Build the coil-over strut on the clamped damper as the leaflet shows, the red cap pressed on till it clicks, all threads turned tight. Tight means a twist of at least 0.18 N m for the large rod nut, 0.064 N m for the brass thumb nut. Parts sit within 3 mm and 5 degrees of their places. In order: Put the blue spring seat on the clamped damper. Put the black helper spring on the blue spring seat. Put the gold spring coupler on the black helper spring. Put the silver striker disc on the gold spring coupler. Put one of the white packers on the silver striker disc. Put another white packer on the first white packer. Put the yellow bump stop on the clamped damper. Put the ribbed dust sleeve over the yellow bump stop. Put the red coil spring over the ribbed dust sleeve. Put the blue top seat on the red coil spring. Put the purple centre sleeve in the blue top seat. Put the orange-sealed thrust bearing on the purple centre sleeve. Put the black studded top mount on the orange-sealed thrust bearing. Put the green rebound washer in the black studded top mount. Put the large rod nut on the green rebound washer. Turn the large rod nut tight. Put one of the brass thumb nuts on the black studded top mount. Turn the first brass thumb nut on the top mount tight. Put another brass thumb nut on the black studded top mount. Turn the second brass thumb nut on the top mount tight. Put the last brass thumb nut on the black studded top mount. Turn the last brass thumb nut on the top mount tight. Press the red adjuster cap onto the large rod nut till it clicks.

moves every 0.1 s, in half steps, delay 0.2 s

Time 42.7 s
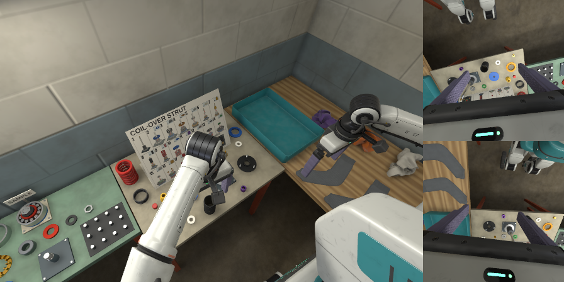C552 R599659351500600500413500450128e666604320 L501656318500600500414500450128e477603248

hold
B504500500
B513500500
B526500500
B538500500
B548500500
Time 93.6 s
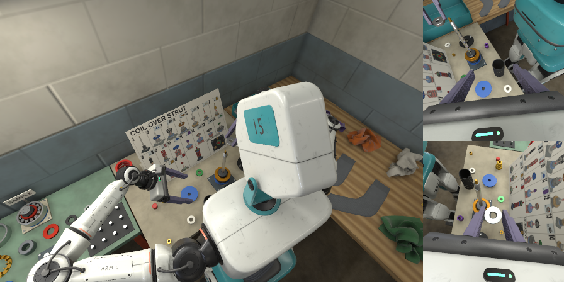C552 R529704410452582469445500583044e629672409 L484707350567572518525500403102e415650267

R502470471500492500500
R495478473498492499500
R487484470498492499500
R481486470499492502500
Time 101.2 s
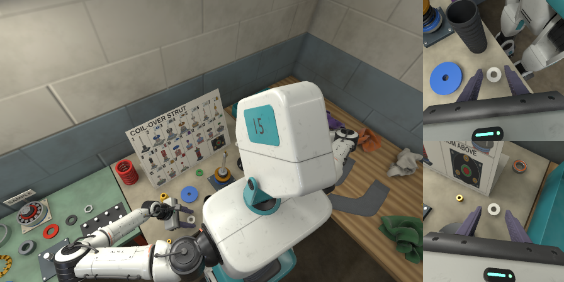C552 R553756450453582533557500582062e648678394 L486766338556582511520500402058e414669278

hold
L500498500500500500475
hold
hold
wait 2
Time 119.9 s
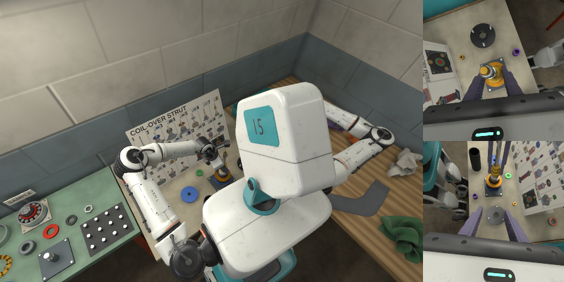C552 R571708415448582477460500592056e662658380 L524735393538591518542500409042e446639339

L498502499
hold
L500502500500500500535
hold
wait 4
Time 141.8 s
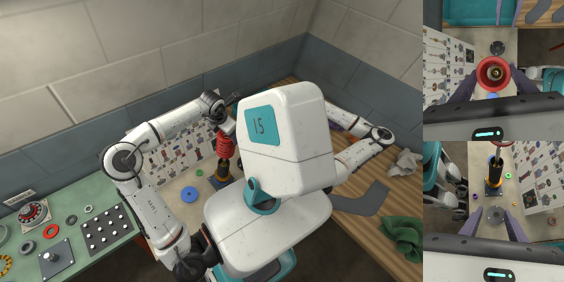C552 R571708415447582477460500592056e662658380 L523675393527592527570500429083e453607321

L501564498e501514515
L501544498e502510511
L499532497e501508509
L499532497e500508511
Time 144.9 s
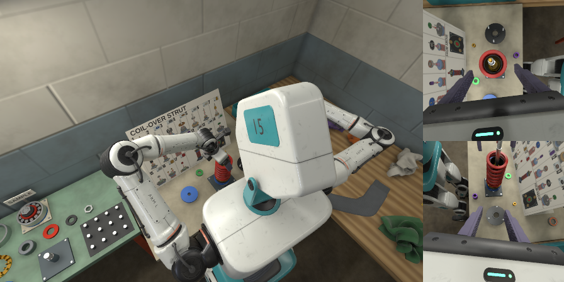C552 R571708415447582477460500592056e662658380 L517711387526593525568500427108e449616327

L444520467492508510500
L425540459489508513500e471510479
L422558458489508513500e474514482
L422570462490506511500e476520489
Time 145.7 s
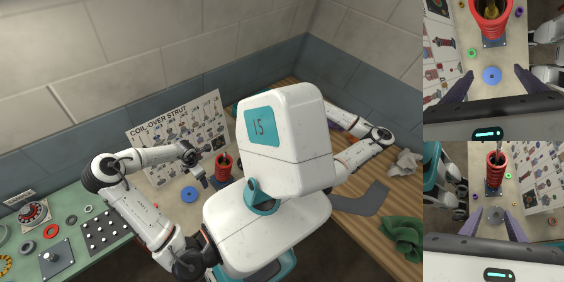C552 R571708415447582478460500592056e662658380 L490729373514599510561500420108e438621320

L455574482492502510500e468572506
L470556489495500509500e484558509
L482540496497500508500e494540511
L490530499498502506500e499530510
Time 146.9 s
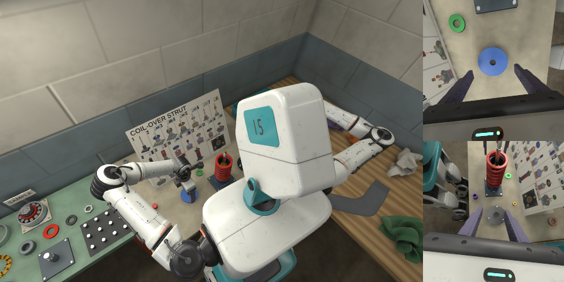C552 R571708415448582477460500592056e662658380 L476756368500600500559500419108e431645326

L512538508e504542514
L512542508e510532519
L509538505e511524517
L504526501
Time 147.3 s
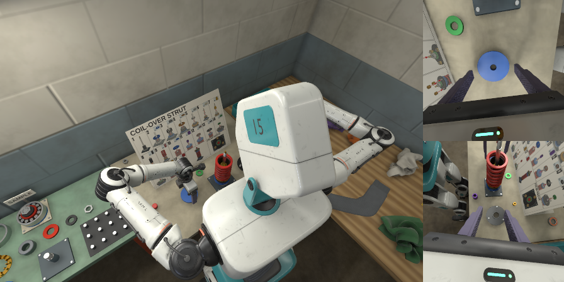C552 R571708415448582477460500592056e662658380 L478762369500600500559500419108e431652328

L500512500
L500504500
hold
hold
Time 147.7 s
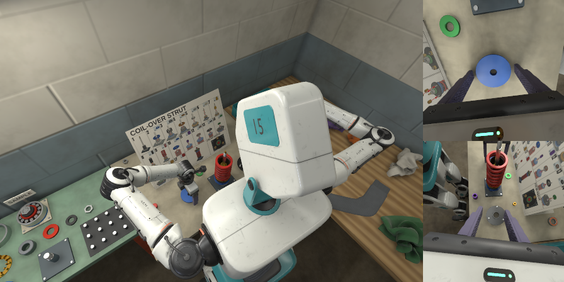C552 R571708415448582477460500592056e662658380 L479767370500600500559500419108e432656330

L500498500500500500470
hold
hold
hold
hold
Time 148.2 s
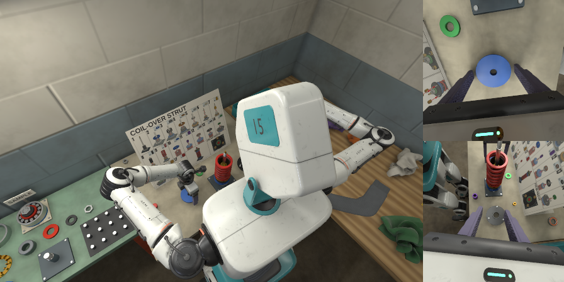C552 R571708415448582477460500592056e662658380 L479767370500600500559500419097e432656330

hold
L500498500
L500482500
L502464501
L502460501
L502464501
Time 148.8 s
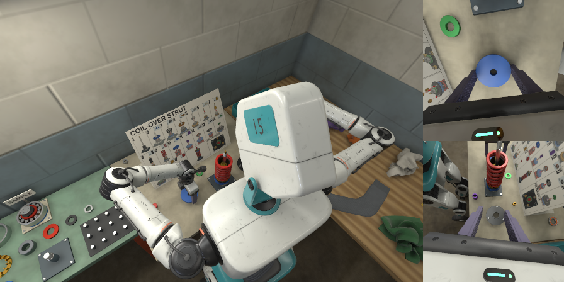C552 R571708415448582477460500592056e662658380 L479766370500600500559500419089e432655330

L504466501
L506460502
L509440503
L515418505
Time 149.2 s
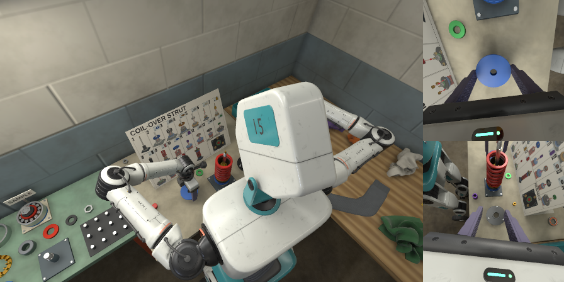C552 R571708415447582477460500592056e662658380 L480757370500600501559500419089e431650328

L520406505e505444487
L522402504e510444489
L524400504e512448489
L528400506e515452493
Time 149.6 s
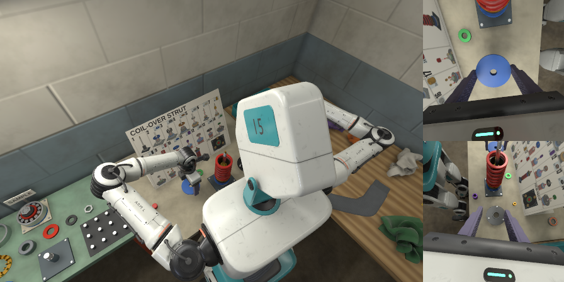C552 R571708415448582477460500592056e662658380 L483741371500600501559501419089e432641326

L533404509e522454499
L538406513e528456504
L542412519e535460510
L546420520e537466515
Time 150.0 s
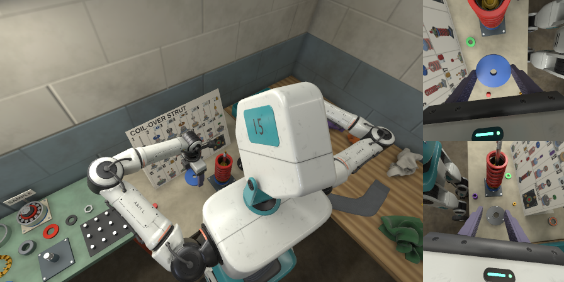C552 R571708415447582477460500592056e662658380 L489719372500600501559501419089e435630324

L538442518e533476516
L529462514e525484513
L521476512e519490511
L521478514e519492513
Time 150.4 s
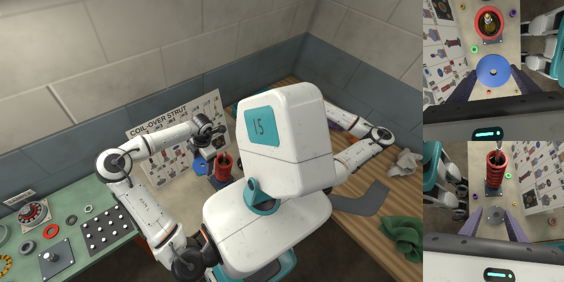C552 R571708415448582477460500592056e662658380 L498702376500600500559500419089e443623327

L534472523e531490520
L549468530e545488529
L548472527e544490526
L534482523e534494518
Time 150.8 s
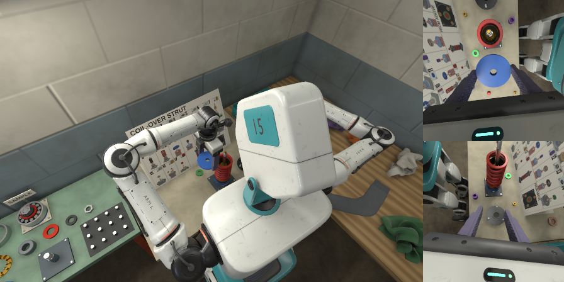C552 R571708415448582478460500592056e662658380 L504696379500600500559500419089e448620330

L517492512
hold
hold
hold
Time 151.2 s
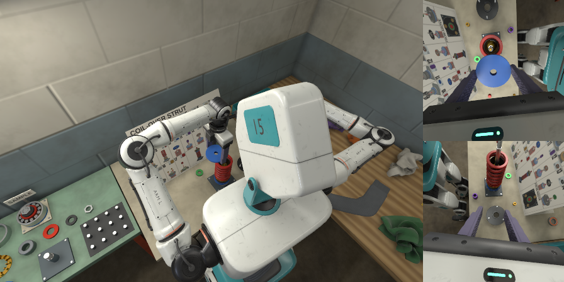C552 R571708415448582477460500592056e662658380 L512692384500600500559500419089e456619335

L515500512
L532500524
L544500530
L546504533
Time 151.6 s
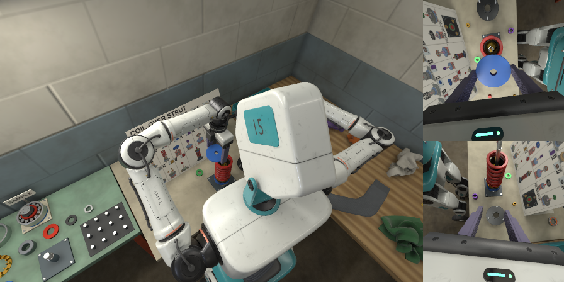C552 R571708415448582478460500592056e662658380 L513692385500600501559500419089e457619335

L532514524
L515526512
L505534504501500498500
L502536501
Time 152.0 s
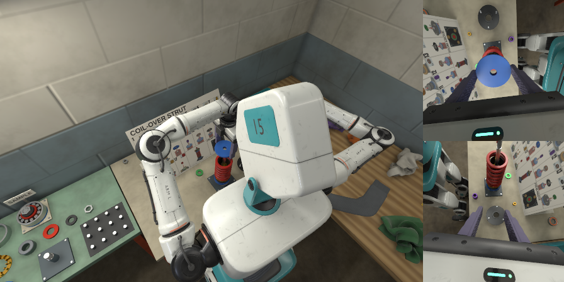C552 R571708415448582478460500592056e662658380 L521693391500600500559500419089e466621341

L500536500
L500536500
L500536500
L500538500
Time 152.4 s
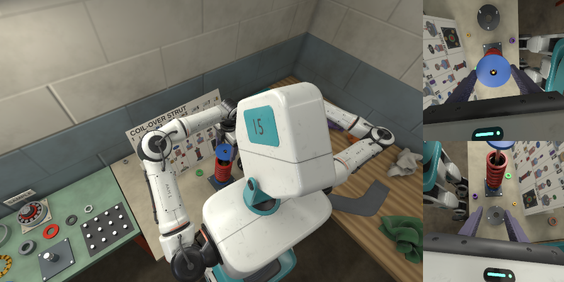C552 R571708415448582477460500592056e662658380 L522701392500600500559500419089e465624343

L500548500
L500554500e503516510
L500546500
L500530500
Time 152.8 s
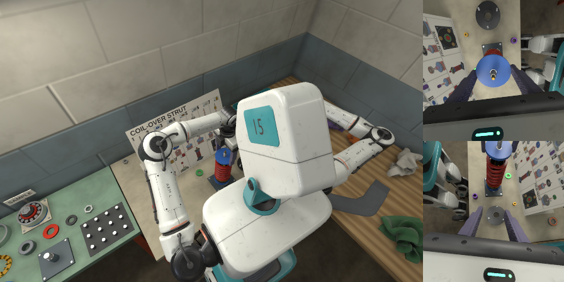C552 R571708415447582477460500592056e662658380 L522710392500600500559500419089e465628345

L500514500
L500504500
hold
hold
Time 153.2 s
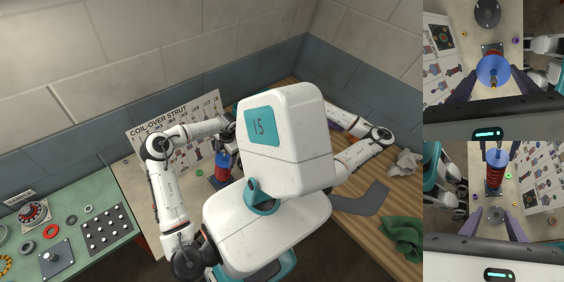C552 R571708415448582477460500592056e662658380 L522717392500600500559500419089e465631346

L500500500500500500500
hold
hold
hold
R500500500500500500491 L500500500500500500517
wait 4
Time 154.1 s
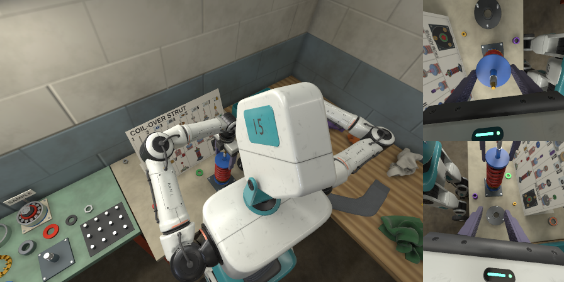C552 R571708415448582477460500592056e662658380 L522717392500600501559500419099e465631346

hold
L500492500
L500476500
R495506496501496498500 L498462499498500499500
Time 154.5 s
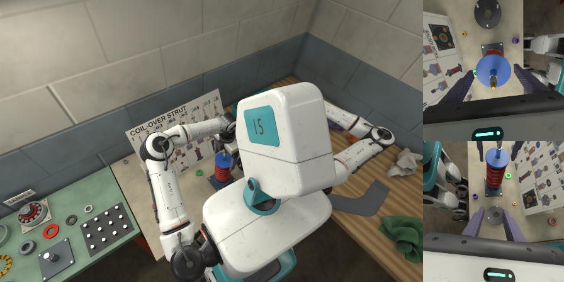C552 R571708415448582477460500592047e662658380 L522717392500600500559500419106e465631346

R485520488505490493500 L497462497
R471540479507480486500 L493466495
R456560468511470481500 L485470488
R449572459514466477500 L470472477
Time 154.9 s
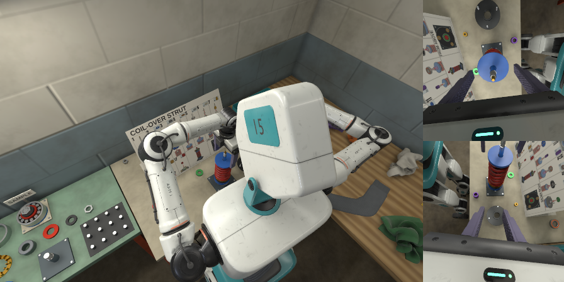C552 R569711413452584477456500590047e661659381 L522710391501600500559499419106e465628345

R450576450514468479500 L448476456
R456576444511472487500 L432482440
R465576437506480494500 L425492431
R477572433500490500500 L422500428e425488431
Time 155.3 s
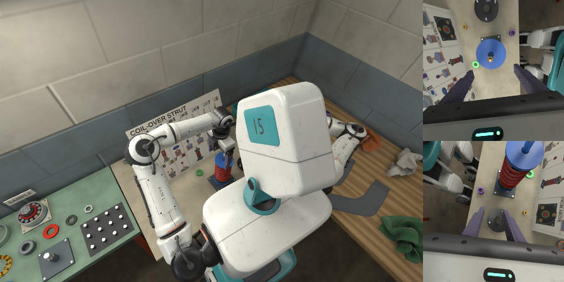C552 R558727403471593475435500576047e649669395 L513704385501600500559500419106e457624339

R489564435495498507500 L420506427e429492426
R498550446493504508500 L422510428
R502532465494504506500 L422512428
R502524475496502505500 L420514427
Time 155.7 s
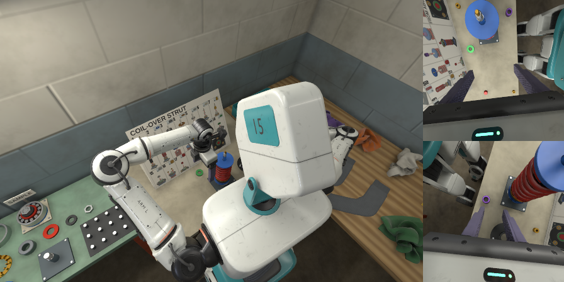C552 R554742389472592473430500572047e646676396 L496704369501600500559500419106e441622324

R501534473497502503500 L420514427
R498542470497500501500 L424514427e452522402
R494542475500496500500 L425512429
R493532483503494499500 L433510436
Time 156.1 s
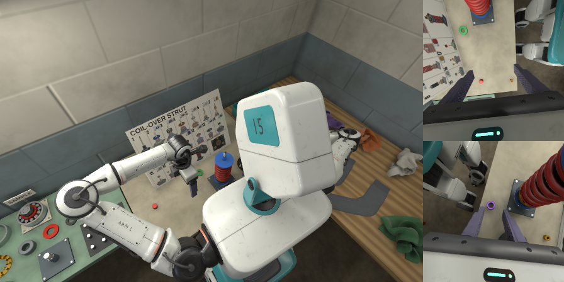C552 R554749383469590471432500573047e649676394 L479707353501600500559500419106e426626305

R496516492 L449508452
L470506470
L488502487
R500500500 L497500497499500502500
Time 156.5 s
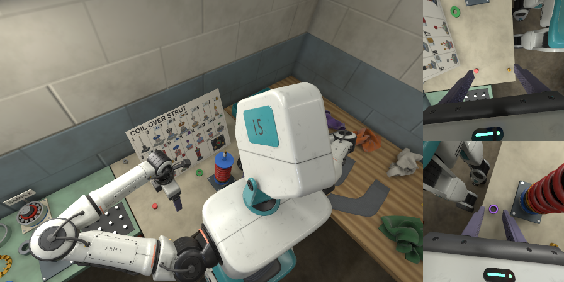C552 R553755380470591471430500571047e647680394 L466709341501600500559499419106e418633284

hold
hold
R490512492
R480528484
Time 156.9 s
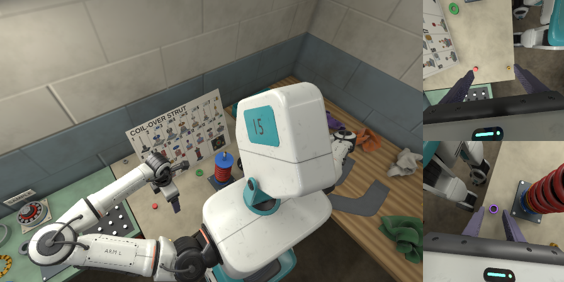C552 R553755380470591471430500571047e647680394 L466709340500600500559500419106e418634282

R482536485
R489536490
R494532494
R498526499
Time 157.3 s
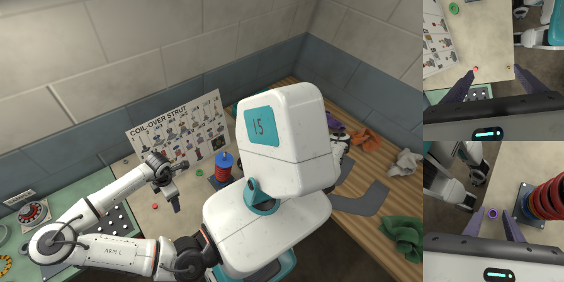C552 R550760377470591471430500571047e644684395 L465709340500600500559500419106e418634282

hold
R500504500
hold
hold
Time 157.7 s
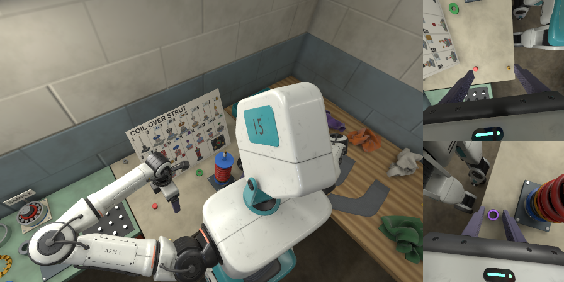C552 R549765377470591471430500571047e643687395 L466709340500600500559500419106e418634282

R500500500498500499470
hold
R500500500500500500500
hold
hold
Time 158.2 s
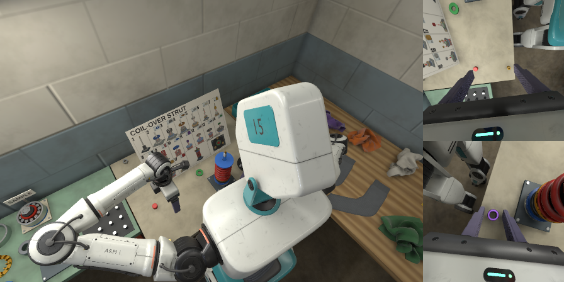C552 R549765377470591470430500571041e643687395 L466709340500600500559500419106e418634282

hold
R500490500
R500470500e504482506
R499458502500502500500
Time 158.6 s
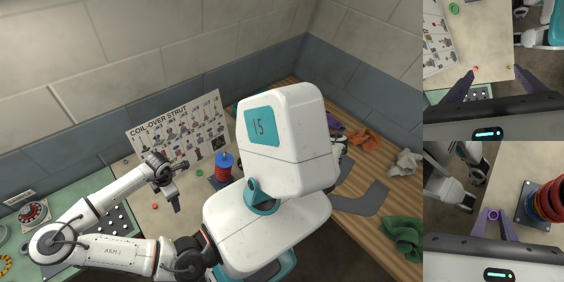C552 R549765377470591470430500571028e643687395 L466709340500600500559500419106e418634282

R501462504500504500500
R502466507500504500500
R502468507500504500500
R501456509500506500500
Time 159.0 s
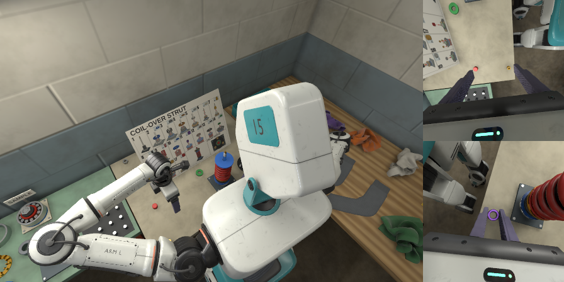C552 R549757377469591471431500573028e644683396 L466709340500600500559500419106e418634282

R503434516500510500500
R503414522500510500500
R501406528498510499500
R498404531498512499500
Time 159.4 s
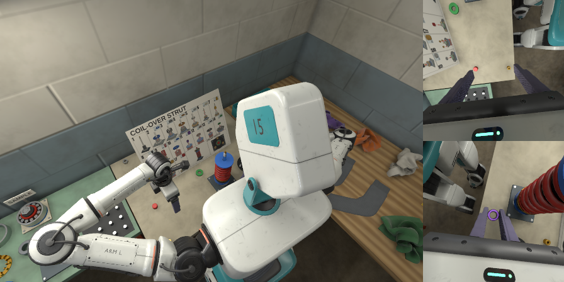C552 R550745380468591473436500577028e646679396 L466709340500600500559500419106e418634282

R494404534500510500500
R490404535500510500500
R484404533499510502500
R476406532499508502500e469482529
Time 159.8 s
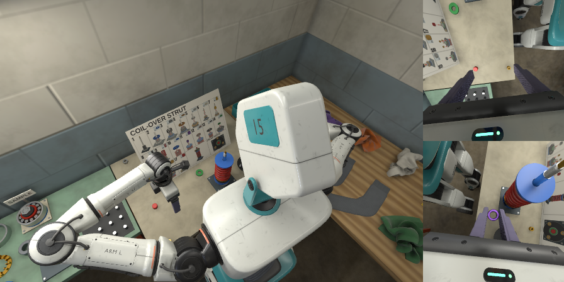C552 R549724387466591476442500581028e647672396 L466709340500600500559500419106e418634282

R468410531500508500500
R464424523500510500500
R465444515500508500500
R471462509500506500500
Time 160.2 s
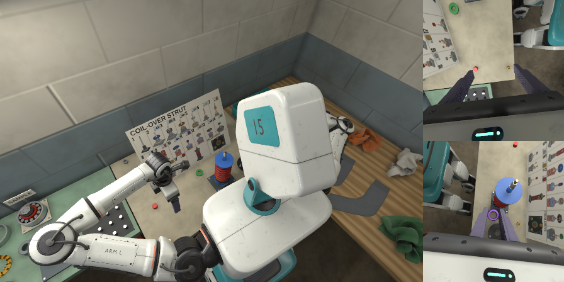C552 R544703394464591478448500585028e640669403 L466709340500600500559500419106e418634282

R478476503
R472480501500504500500
R456472499500508500500
R448470497500510500500
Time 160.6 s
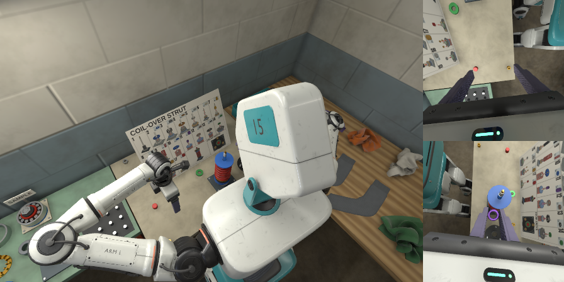C552 R538696395463591479451500587028e631667408 L466709340500600500559500419106e418634282

R453478494499508502500
R470488494
R488496498
hold
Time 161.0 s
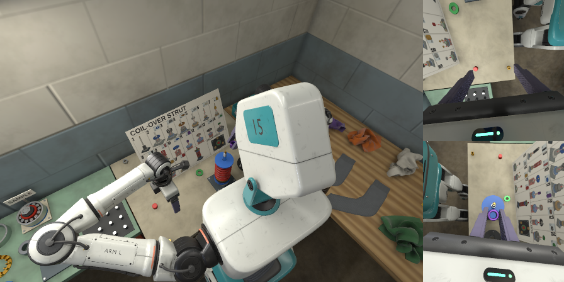C552 R528690394462591481456501590028e620665413 L465709340500600500559500419106e418634282

R500500500
hold
R491500495
R477500488
R467506484
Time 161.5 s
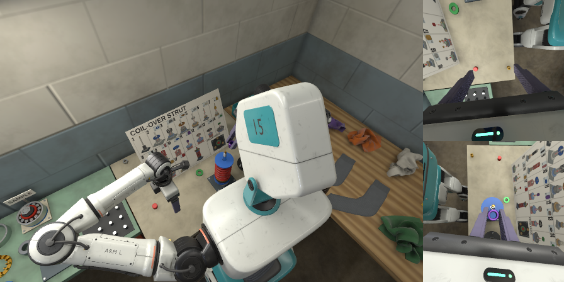C552 R527690394462590481457500590028e619665414 L466709340500600500559500419106e418634282

R471516486502500501500
R482524490
R493530495
R500534500
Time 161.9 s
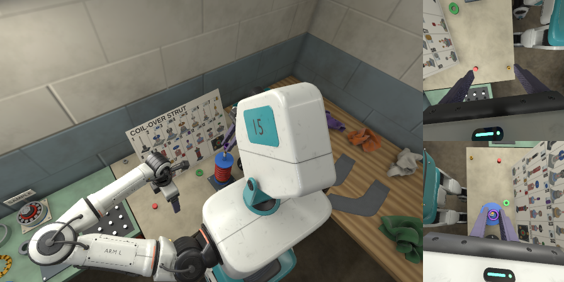C552 R521692391462591481456500590028e613665415 L465709340500600500559500419106e418634282

R502536501
R500536500
R500536500
R500538500
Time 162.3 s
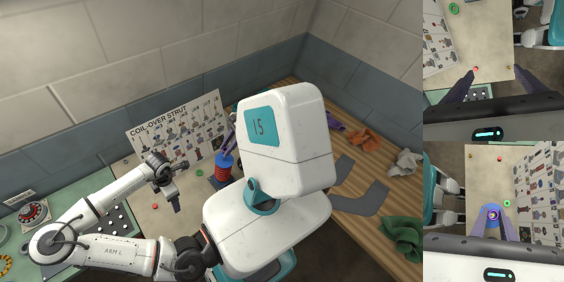C552 R521699391461590482456500590028e614669415 L466709340500600500559500419106e418634282

R500542500
R500540500
R500532500
R500520500
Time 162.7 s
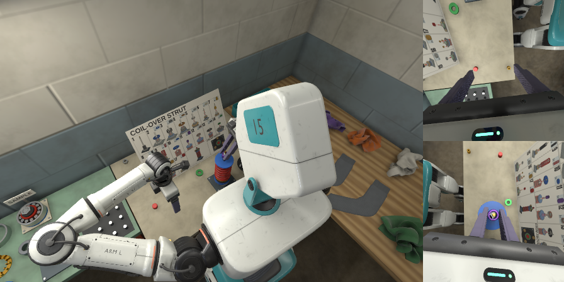C552 R521707391461590482456500590028e616673414 L466709340500600500559500419106e418634282

hold
hold
R502500501501500498540
hold
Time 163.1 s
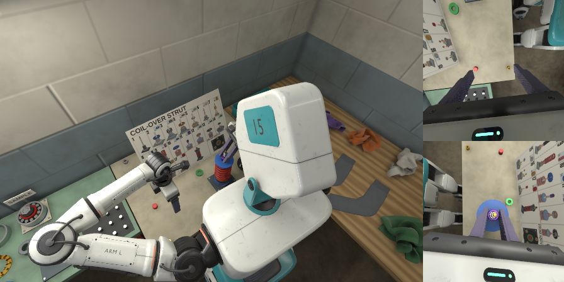C552 R520712391461590482456500590028e617675413 L466709340500600500559500419106e418634282

hold
hold
hold
hold
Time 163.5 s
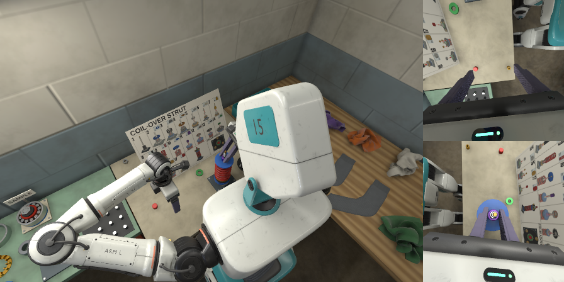C552 R521712391462591482456500590028e617675413 L465709340500600500559500419106e418634282

hold
hold
R500498500
R507482505
R514464507
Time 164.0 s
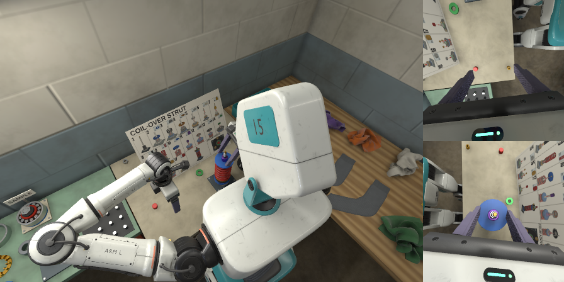C552 R521712391462591482456500590068e617675413 L466709340500600500559500419106e418634282

R520450509
R523444512
R523442512
R523448512
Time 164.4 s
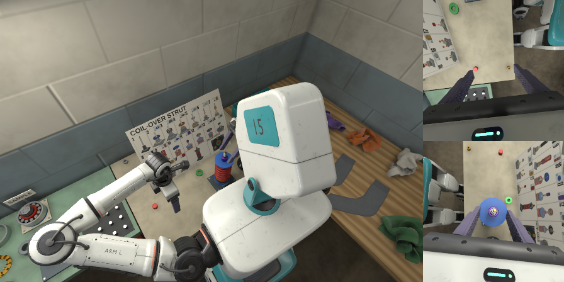C552 R524705392462591482456500590068e618672413 L466709340500600500559500419106e418634282

R519462511500502500500
R516478516499504502500
R520494534499506502500
R528504554497508501500e539498484
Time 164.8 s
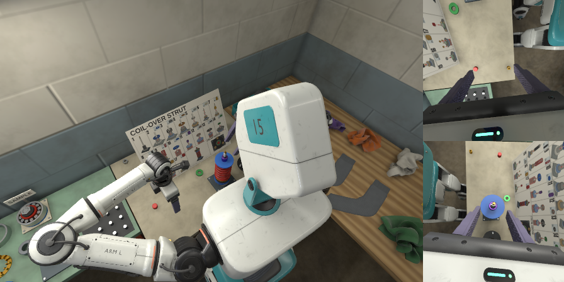C552 R528694395462591482457499590068e621667413 L466709340500600500559500419106e418634282

R534516573497510501500
R536526589499512502500
R536534595499514504500
R532538596501516504500
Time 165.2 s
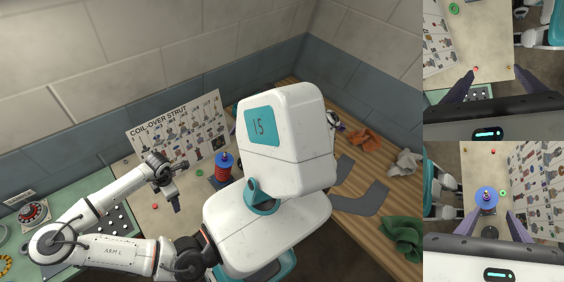C552 R534695406459590483462500593068e628667410 L466709340500600500559500419106e418634282

R527542597501518503500
R526544596501518503500
R522548595501518504500
R518552593500518506500
